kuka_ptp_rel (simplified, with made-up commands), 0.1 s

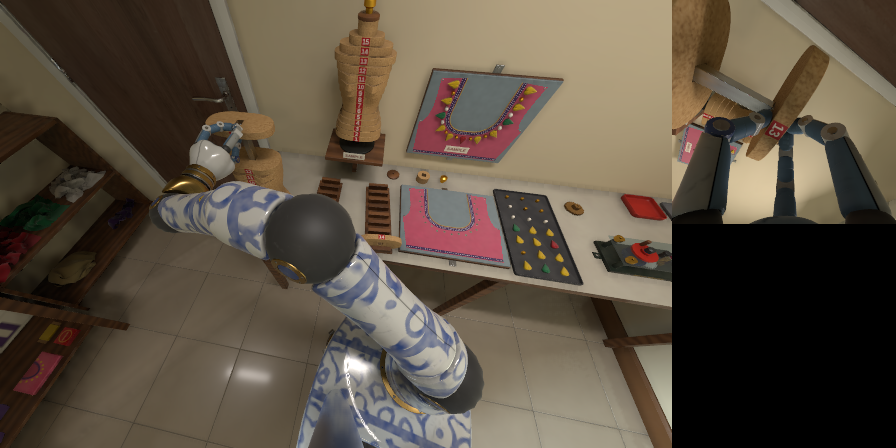R joints -78 40 7 80 -102 79 118, 381 574 400, 99 14 0, -1 3 100, 12, tips 0 -23 147, 6 7 143, -7 7 143. Torso joints 492. Base. Camera 5 175 742, 50 18 -85, 33 -94 0

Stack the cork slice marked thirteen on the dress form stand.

PTP_REL {A1 0.01, A2 0.48, A3 -0.10, A4 0.43, A5 -0.21, A6 0.08, A7 0.93}
GRIP(8.6)
